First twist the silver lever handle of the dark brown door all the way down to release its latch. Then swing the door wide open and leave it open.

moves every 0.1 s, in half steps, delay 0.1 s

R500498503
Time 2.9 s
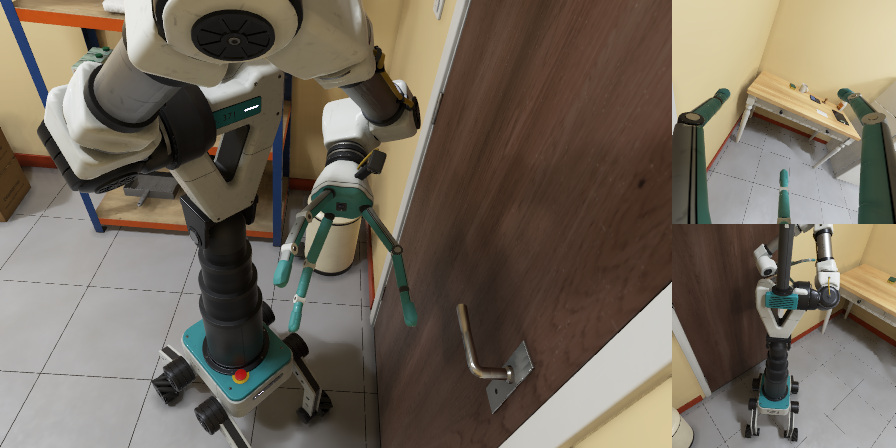C545 R510607321493529405401506509175t500404700i583548700m417548700e484524334

B499499502
B495496508
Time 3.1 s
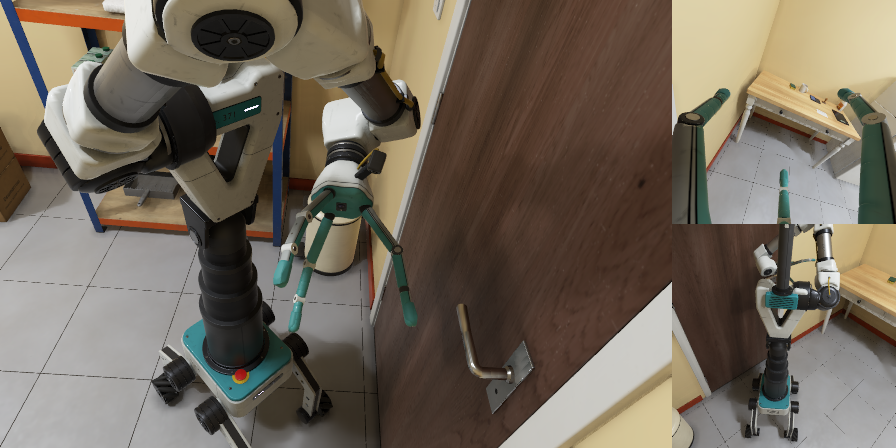C545 R510607321493529405401506509175t500404700i583548700m417548700e484524334

B489492516
B483488524
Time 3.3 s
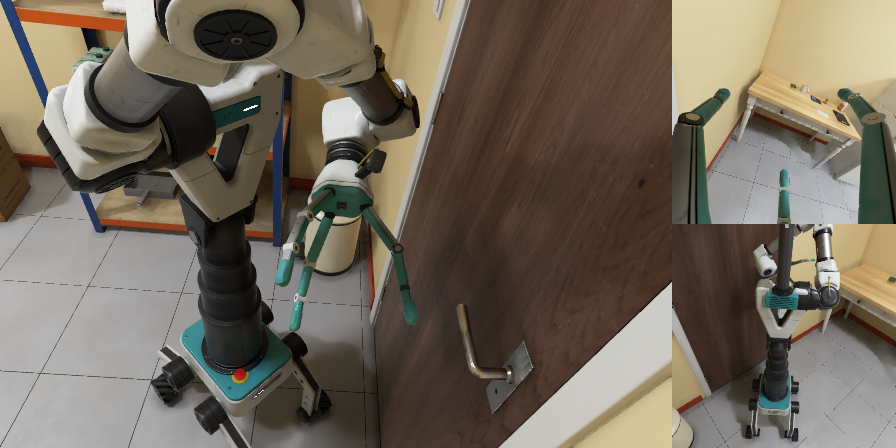C545 R511607323495529405400506507175t500404700i583548700m417548700e483524335

B478484532
B473480540
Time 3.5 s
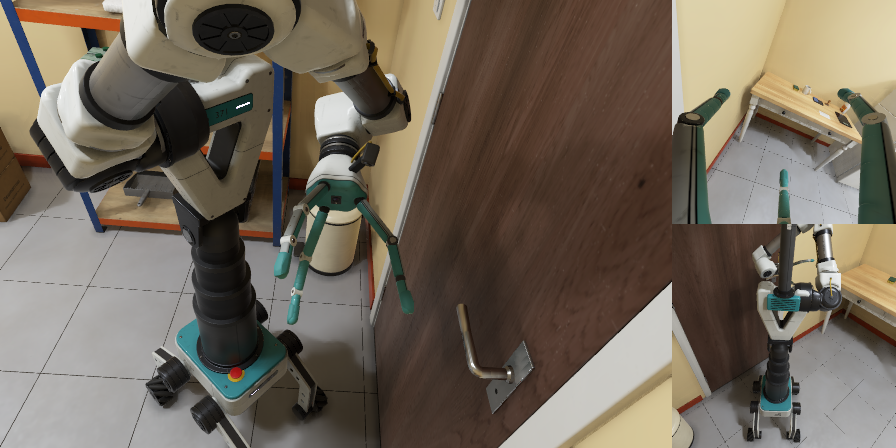C545 R509607326499529404400506503175t500404700i583548700m417548700e481524337

B468476547
B464473554
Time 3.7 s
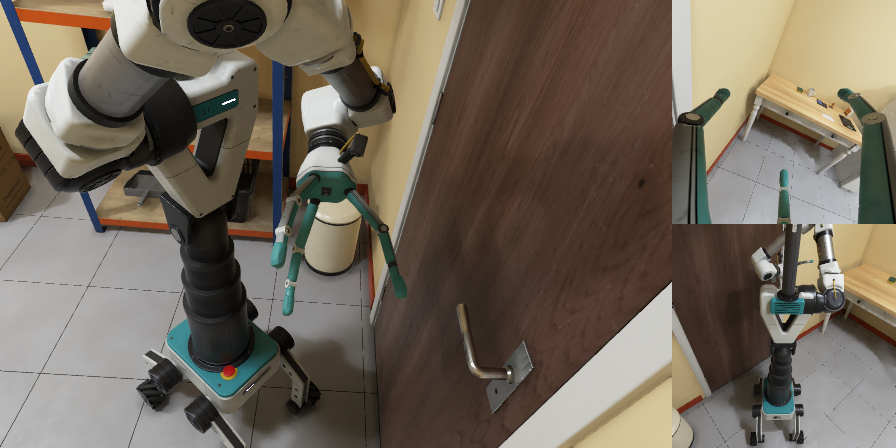C545 R507607331505529405400506496175t500404700i583548700m417548700e479524340

B460469561
B456466567
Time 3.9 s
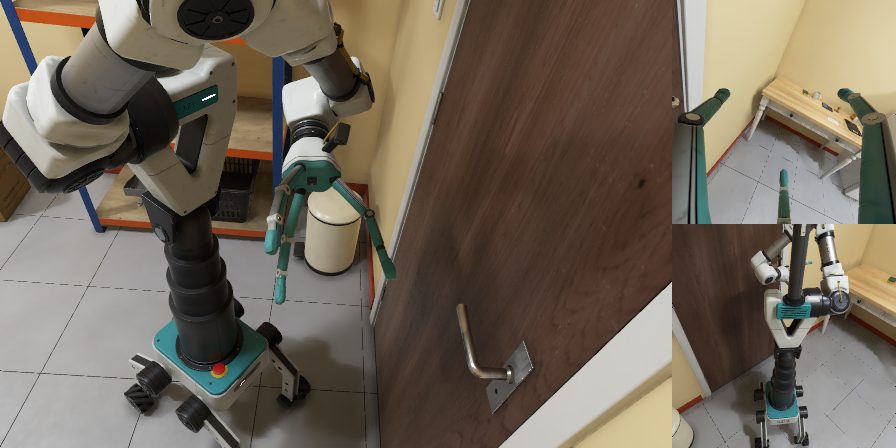C545 R504607337513529405401506488175t500404700i583548700m417548700e475524344

B453463572
B450460576
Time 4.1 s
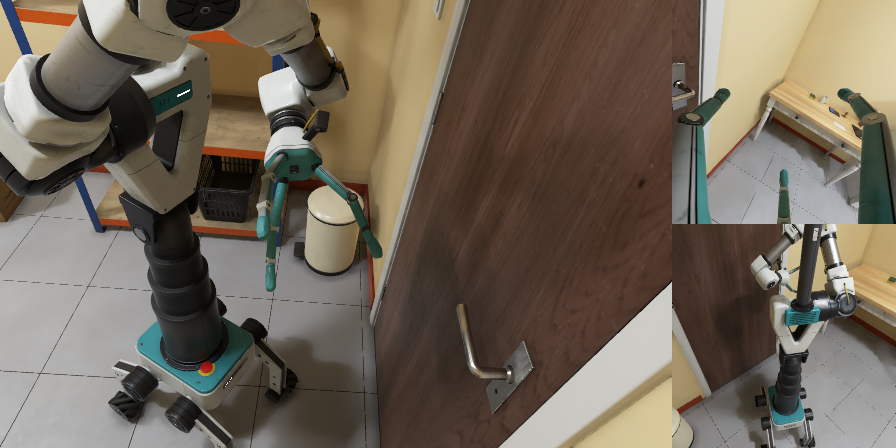C545 R499607344523529407403506478175t500404700i583548700m417548700e470524347

B448458580
B446456584
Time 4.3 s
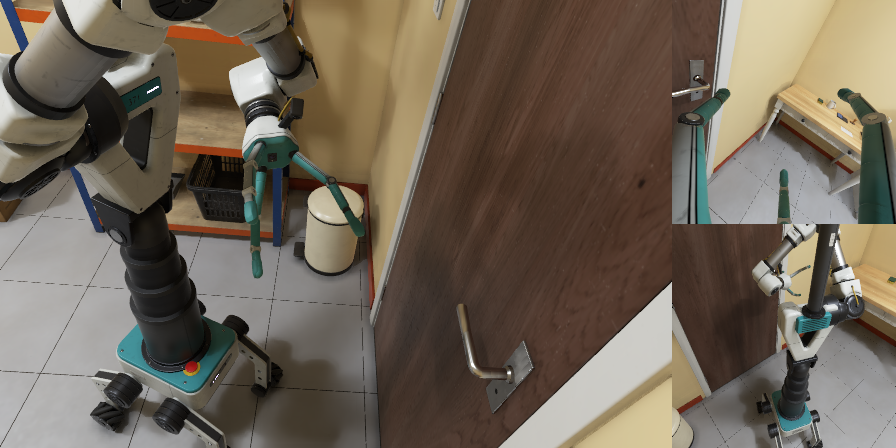C545 R494607351533529410406506467175t500404700i583548700m417548700e464524351

B445455586
B443454588
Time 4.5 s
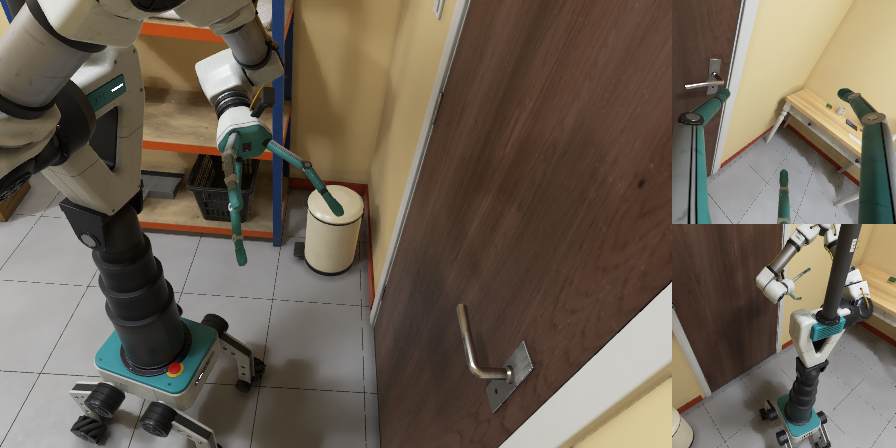C545 R487607357544529415411506456175t500404700i583548700m417548700e457524354

B442453589
B442453589
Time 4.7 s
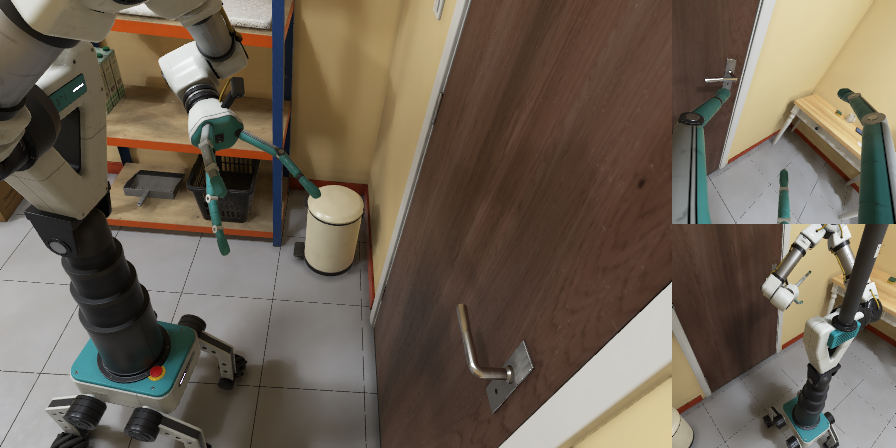C545 R478607363554529421417506445175t500404700i583548700m417548700e450524356

B443453588
B445455586
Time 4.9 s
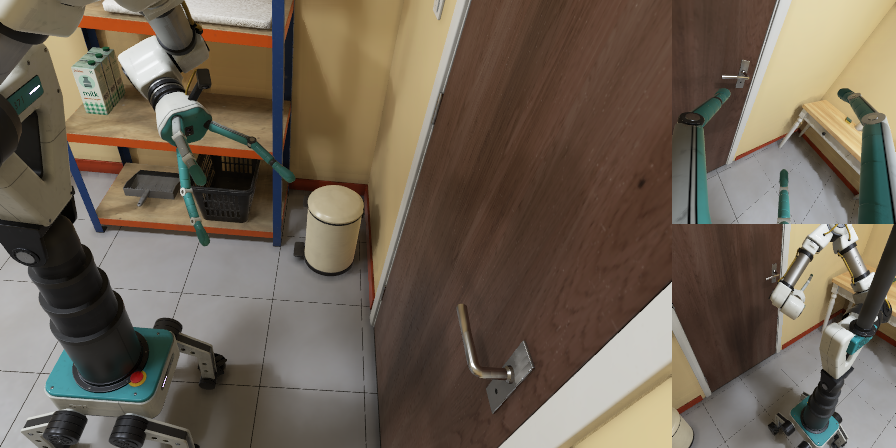C545 R469607368564529429425506435175t500404700i583548700m417548700e442524357

B446456584
B448458581
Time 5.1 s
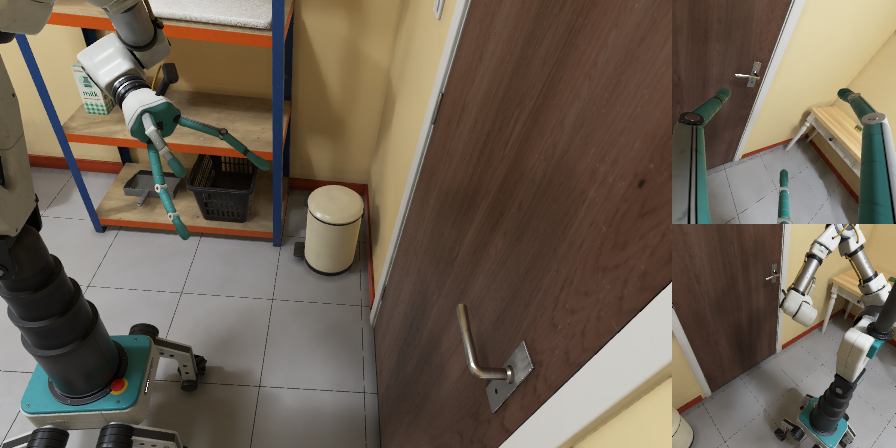C545 R461607371572529437433506426175t500404700i583548700m417548700e435524358

B450460577
B453462572
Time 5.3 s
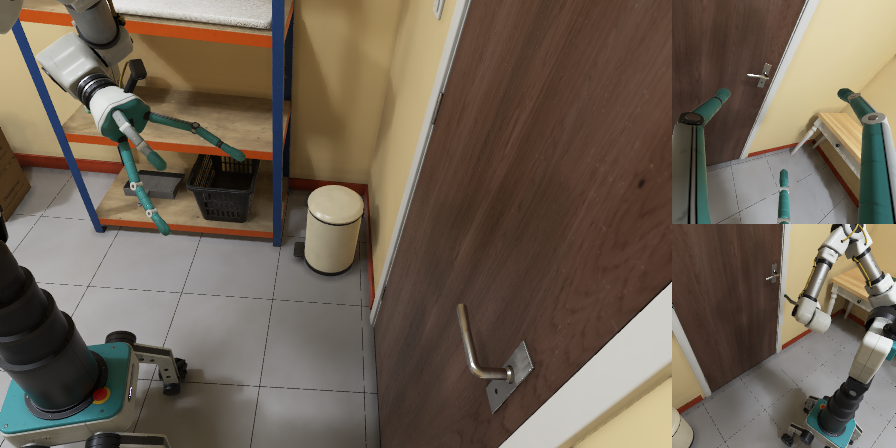C545 R452607374579529446442506419175t500404700i583548700m417548700e428524357

B455465567
B459468562
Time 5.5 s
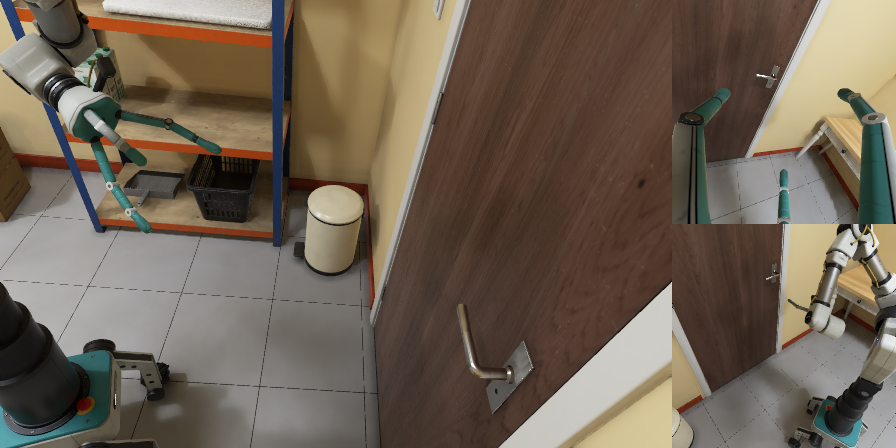C545 R445607375584529454450506414175t500404700i583548700m417548700e422524356

B464472556
B468476549
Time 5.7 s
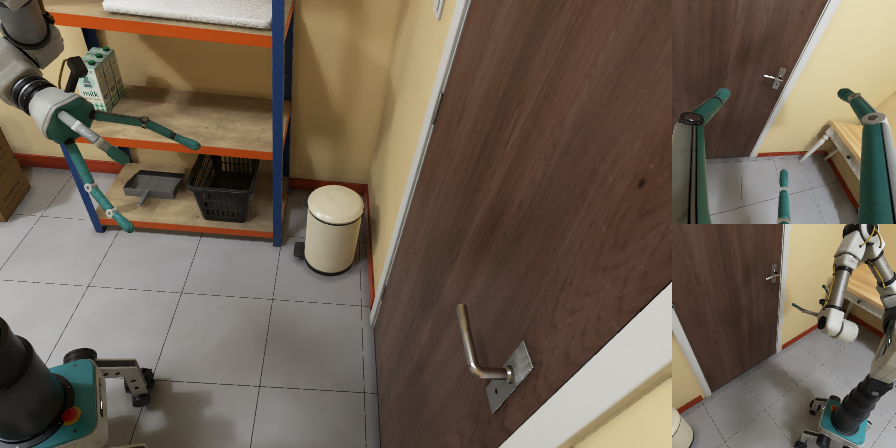C545 R438607375587529461457506410175t500404700i583548700m417548700e417524355

B472480541
B477483533
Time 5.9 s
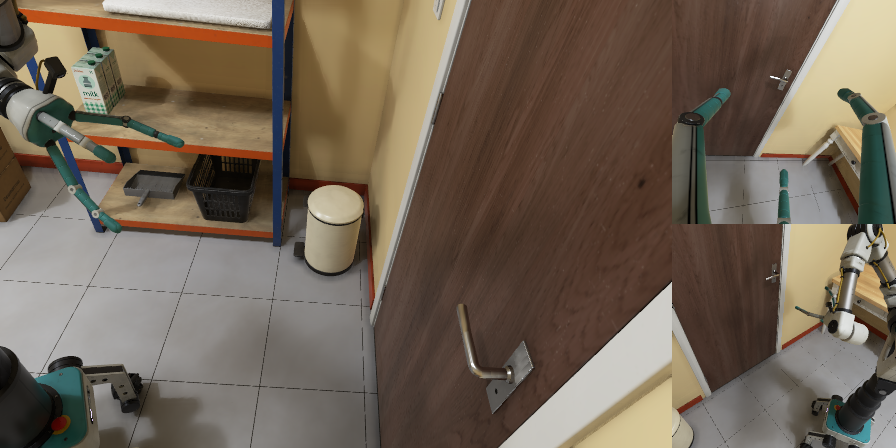C545 R434607375589529466463506407175t500404700i583548700m417548700e413524354

B483487525
B489492518
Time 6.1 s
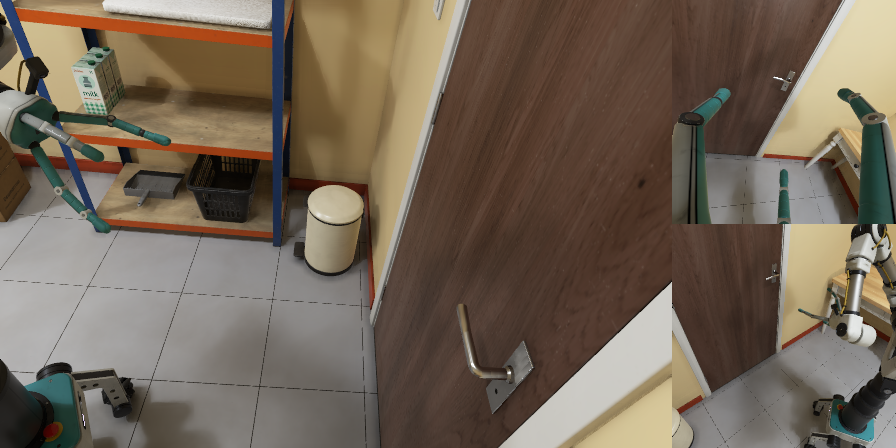C545 R430607375591529470467506406175t500404700i583548700m417548700e411524353

B494496509
hold
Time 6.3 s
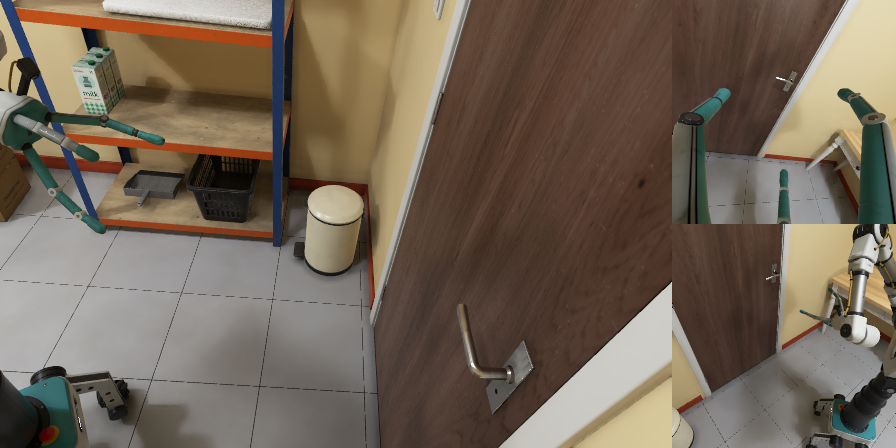C545 R429607375591529471468506405175t500404700i583548700m417548700e410524353

hold
hold
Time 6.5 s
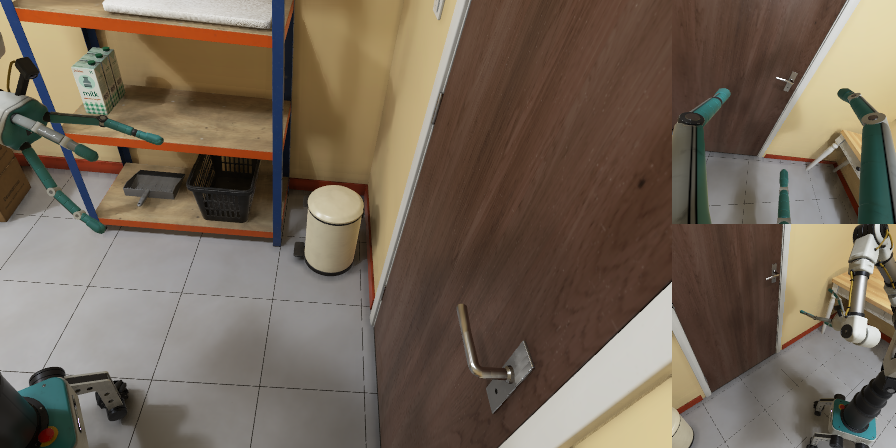C545 R429607375591529471468506405175t500404700i583548700m417548700e410524353

hold
hold
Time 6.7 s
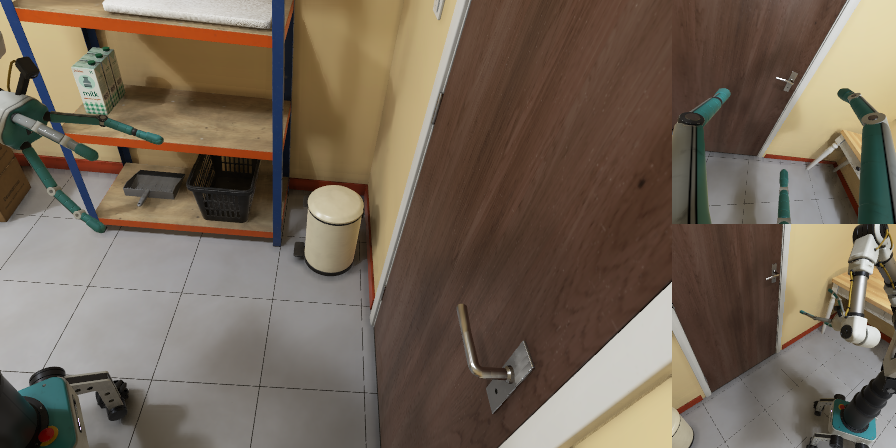C545 R429607375591529471468506405175t500404700i583548700m417548700e410524353

R515498492506502500500t500503500i497499500m503499500e500486479
R535500485513504502500t500509500i492496500m508496500e494470460
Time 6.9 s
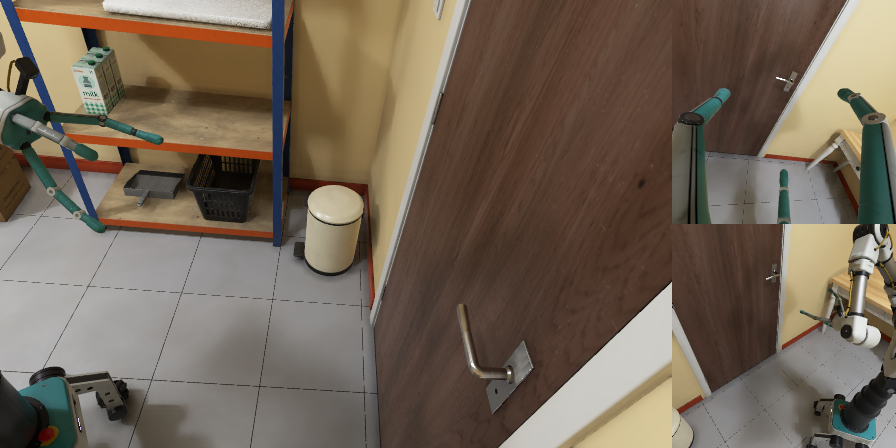C545 R429607375591530471468506405175t500405700i582548700m418548700e410524352

R557500477518506503500t500512500i490494500m510494500e487454440
R570498473524508506500t500511500i491494500m509494500e499458426
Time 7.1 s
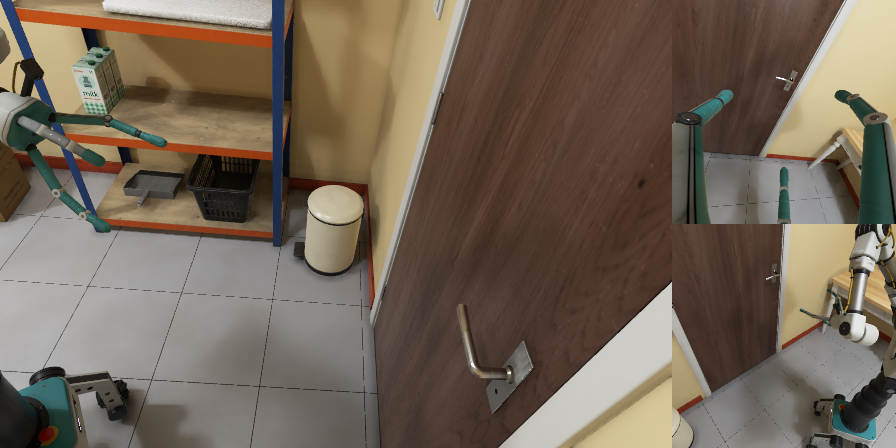C545 R434608373590531471466511406161t500413700i575544700m425544700e409521348

R584500468527510506500t500511500i491494500m509494500e525472411
R596500464531510508500t500511500i491495500m509495500e552488393
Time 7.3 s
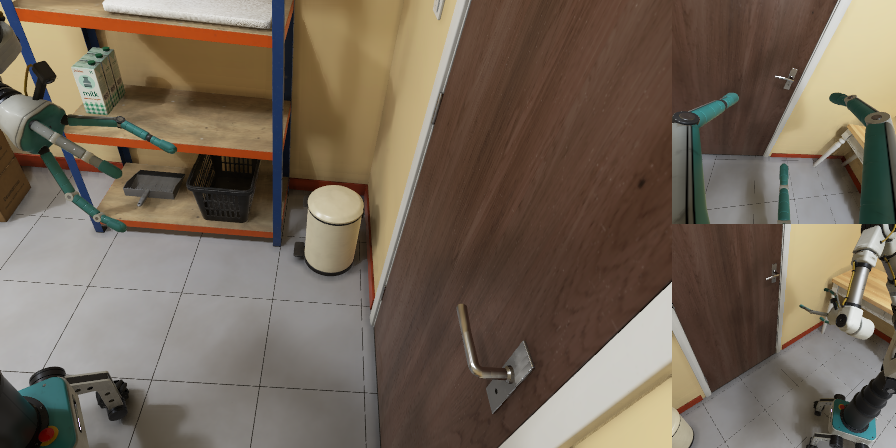C545 R440608371589535471464517408147t500420700i570540700m430540700e410517341

R607502459534512508500t500511500i490495500m510495500e566502378
R613502456538512509500t500511500i490495500m510495500e578518362
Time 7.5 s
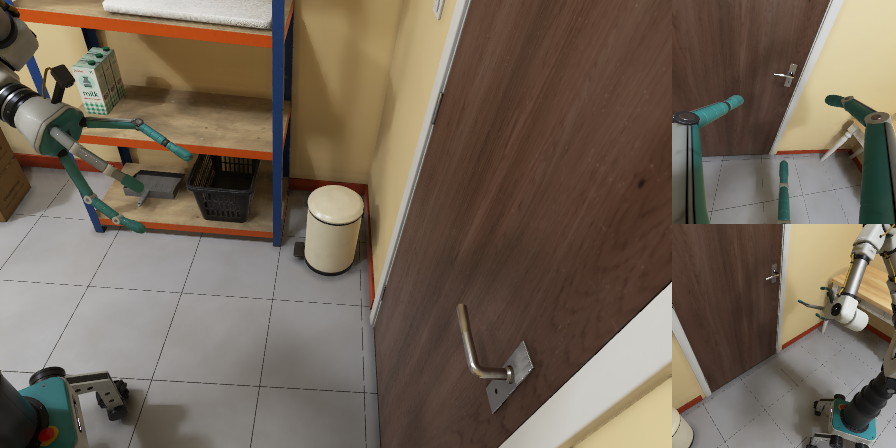C545 R449609368587540472460524411133t500428700i563537700m437537700e415517332

R616502456539514508500t500511500i490494500m510494500e579530356
R619504457539512508500t500511500i491494500m509494500e572536354
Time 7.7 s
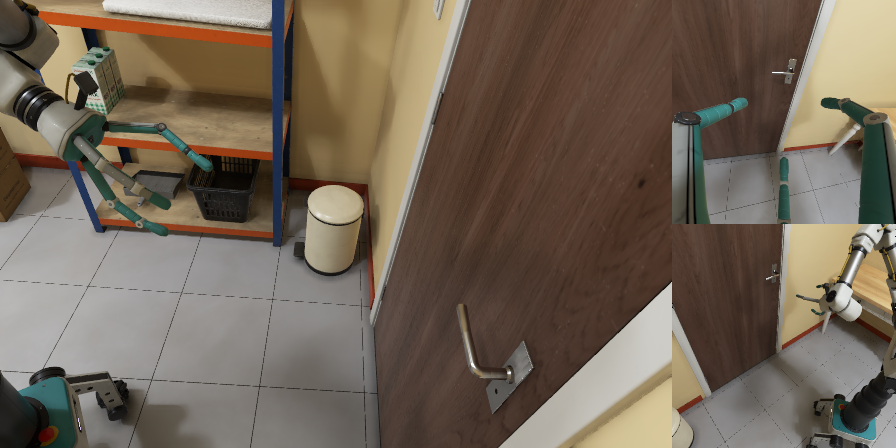C545 R458609364585545473456532416118t500435700i557533700m443533700e421519320

R620504455538512507500t500511500i490494500m510494500e561544358
R619504457538512507500t500511500i490494500m510494500e565564352
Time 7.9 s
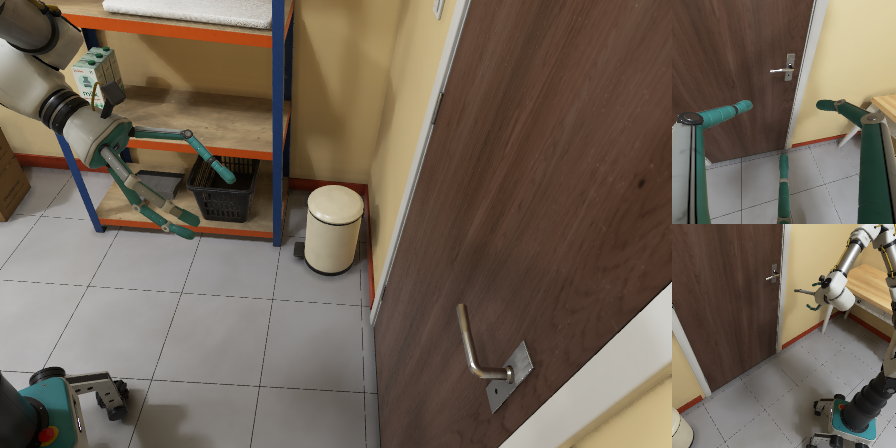C545 R468610361583550475452540422104t500442700i551529700m449529700e426522309

R618504455538514507500t500511500i490494500m510494500e566586351
R619506457538514507500t500512500i490494500m510494500e565604352
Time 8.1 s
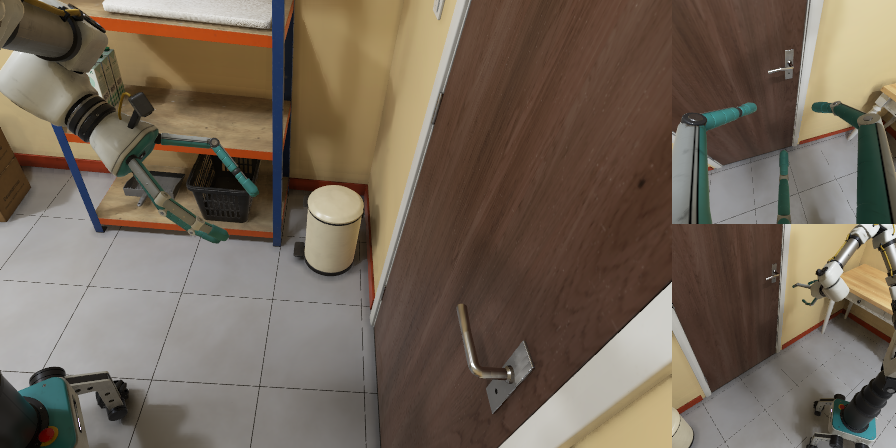C545 R478611357581555477448547428088t500450700i544525700m456525700e432528297

R620508455538514507500t500512500i490494500m510494500e551608362
R619508454538512507500t500512500i489494500m511494500e535600373
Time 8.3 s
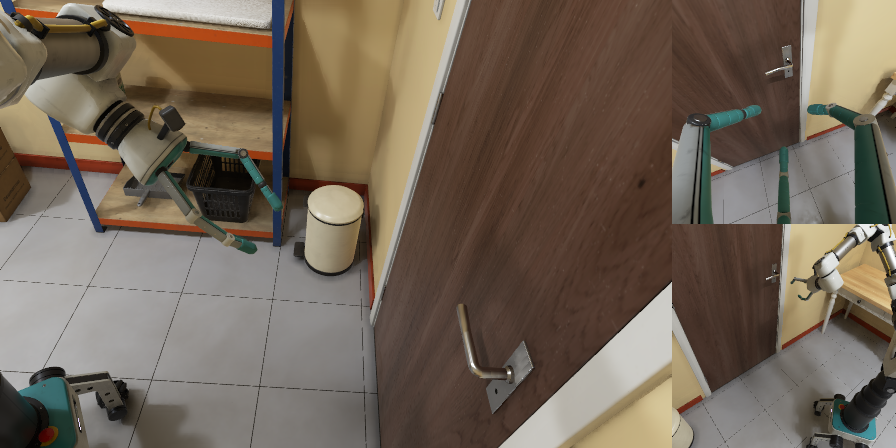C545 R488612354578559480444553436073t500458700i538522700m462522700e437537286

R618508455538512507500t500503499i496498499m504498499e527604386
R619510457539512505500t500514497i482490496m518490496
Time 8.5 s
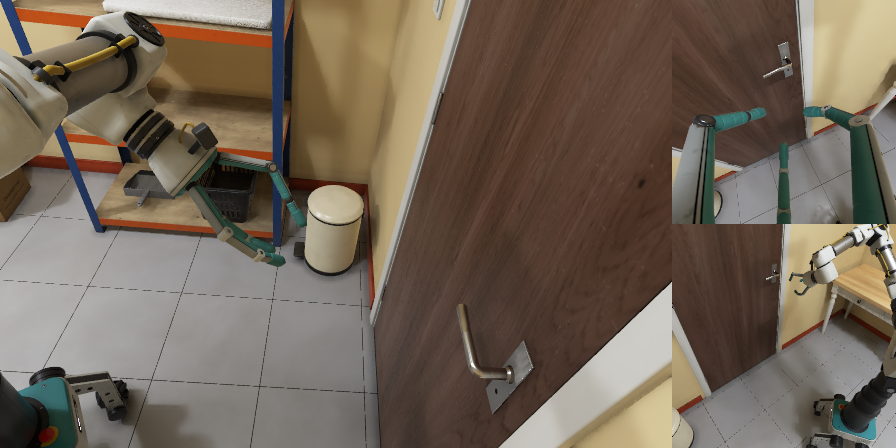C545 R498613350576563484441558444061t500464700i532519700m468519700e439544276

R619512457538514507500t500503500i497498500m503498500
R622514457538514507500t500509499i489494498m511494498
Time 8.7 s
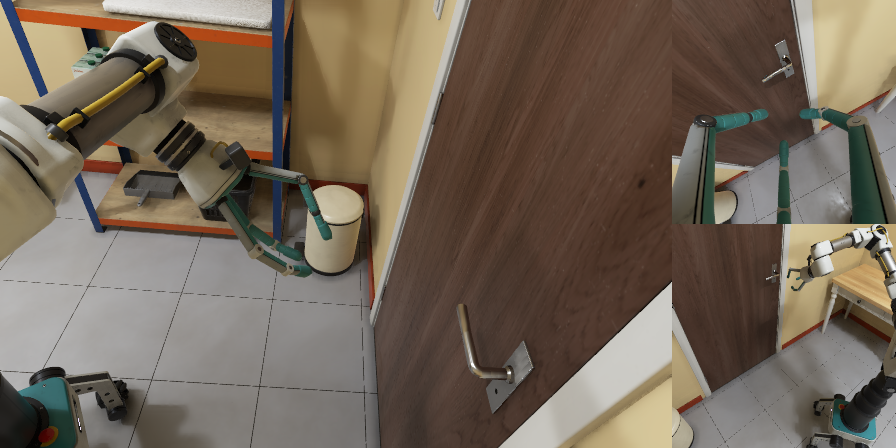C545 R508615347574566488437562453042t500471698i523513698m477513698e440552269

R620514458538512507500t500496502i506503502m494503502
R619518459539512505500t500497501
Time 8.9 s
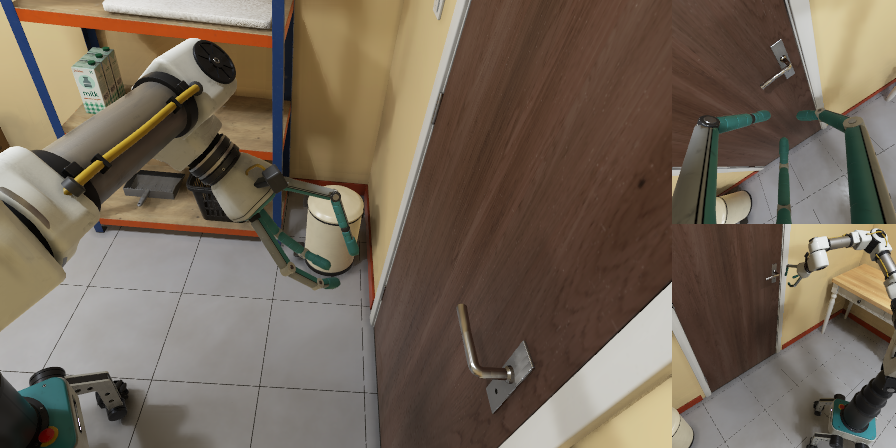C545 R518617344572569492434565462041t500471699i523513698m477513698e440557265

R619520459539512505500
R617522463539514505500m498501500
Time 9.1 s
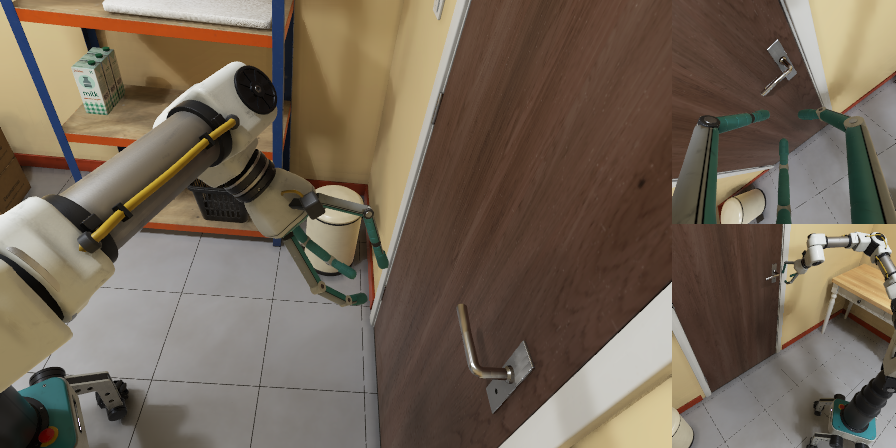C545 R528618341570571497431567472053t500467700i529516699m471516699e441561262

R610526467537512505500e508536491
R599528474534510505500e509530498
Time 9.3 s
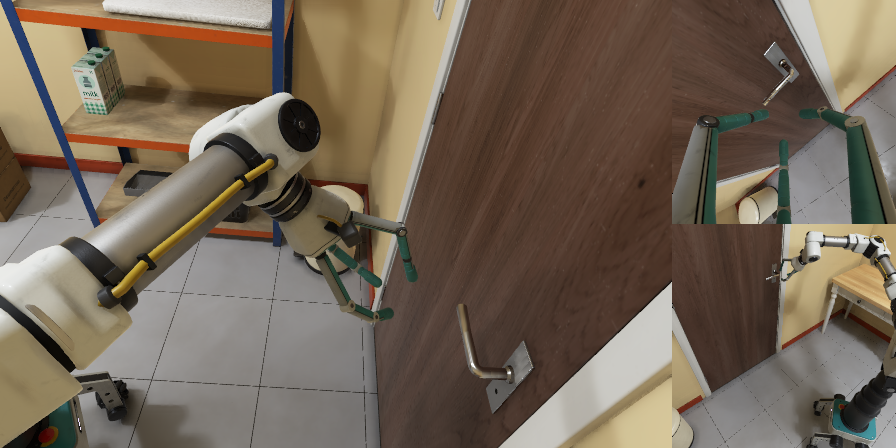C545 R537621338569573502429568482053t500467700i529516700m471516699e441564261

R583528480528510505500e510530502
R567526486524508503500e512532505
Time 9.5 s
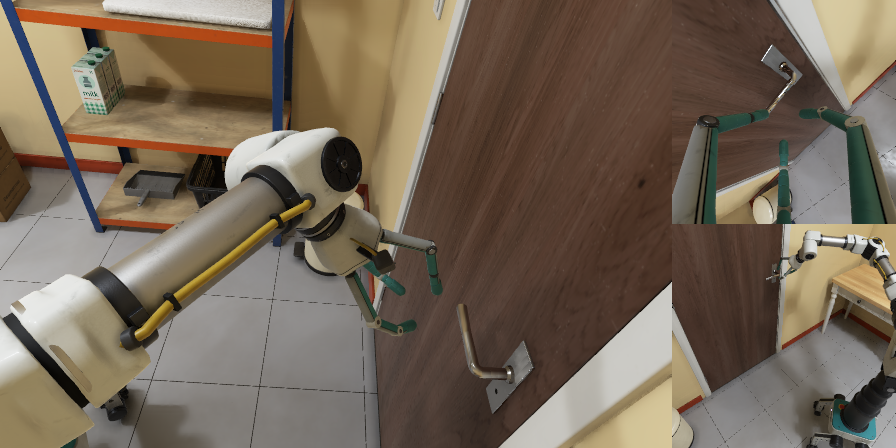C545 R545624337567574506427568490053t500467700i529516700m471516699e442566261

R553526491521506503500e512526508
R540524497517504501500e511526506
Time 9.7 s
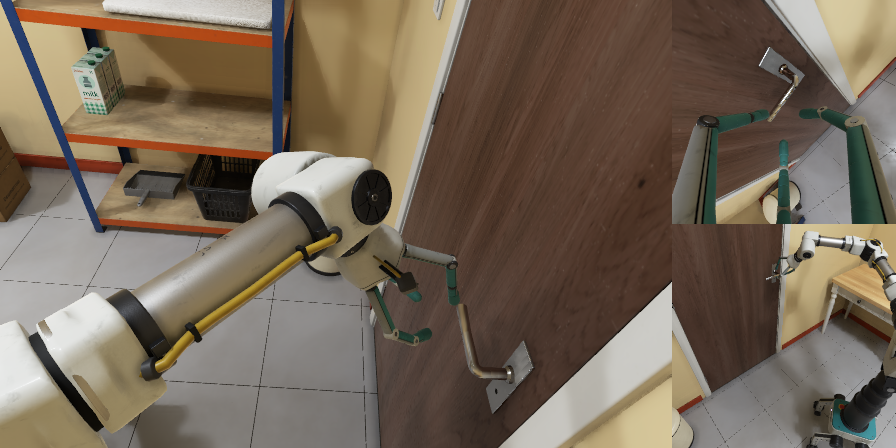C545 R550626336567574509426567496053t500467700i529516700m471516699e443568262

R526516499511504501500e508520506
Re507514505
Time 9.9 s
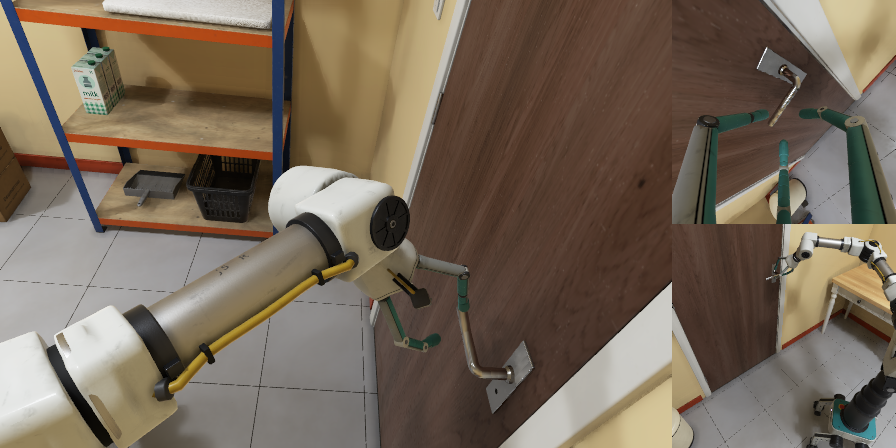C545 R553628336566574512426567499053t500467700i529516700m471516699e444570262

hold
hold
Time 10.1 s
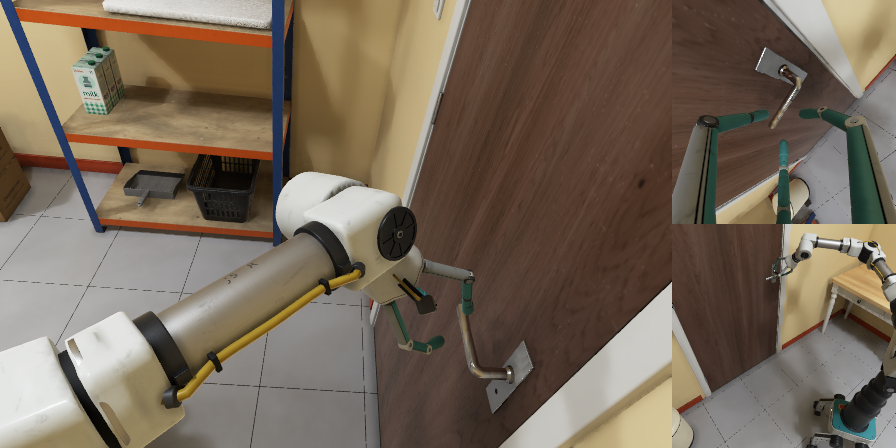C545 R554629336566574512425567500053t500467700i529516700m471516699e444570262

hold
R496498501
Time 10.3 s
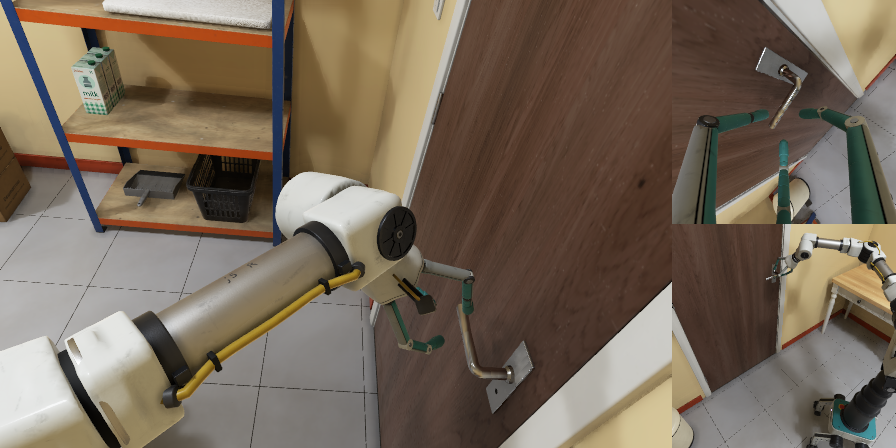C545 R554629336566574512426567500053t500467700i529516700m471516699e444570262

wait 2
R491494502
hold
